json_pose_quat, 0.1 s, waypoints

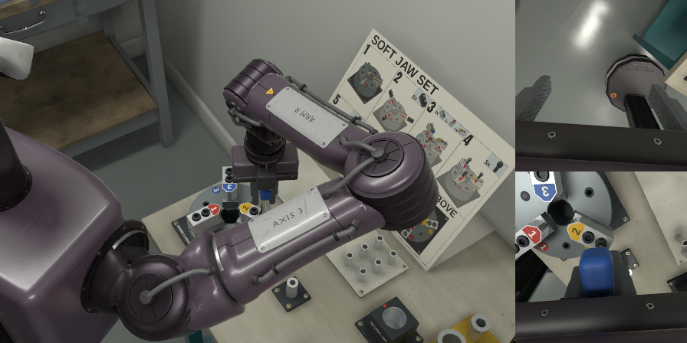R 418 -164 1044, 0 0 -100, 57 -82 0, 19. L 495 346 1213, 0 0 -100, 0 -100 0, 110. Base. Camera -191 -500 1973, 55 31 -78, 51 -86 1
{"right": {"position": [0.418, -0.164, 1.044], "rotation": [0.002, 0.954, 0.300, -0.002], "gripper": 0.019}, "left": {"position": [0.495, 0.346, 1.213], "rotation": [0.000, 1.000, 0.000, -0.001], "gripper": 0.110}, "base": [0.000, 0.000, 0.000]}

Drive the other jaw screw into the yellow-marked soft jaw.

{"right": {"position": [0.418, -0.164, 1.048], "rotation": [0.001, 0.974, 0.225, -0.002], "gripper": 0.000}, "left": {"position": [0.495, 0.346, 1.214], "rotation": [0.000, 1.000, 0.000, 0.000]}}
